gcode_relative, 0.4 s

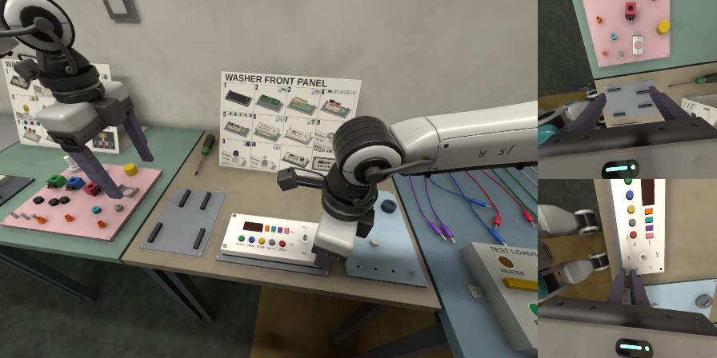R 343 -95 49, 0 0 -100, 93 -36 0, 13. L 462 305 148, 0 0 -100, 99 -10 0, 101. Base. Camera 151 4 451, 71 3 -70, 4 -100 0

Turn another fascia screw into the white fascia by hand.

T1 G91 G1 X0.1 Y-0.1 Z-0.3 A0.0 B0.0 C0.4 S0.3
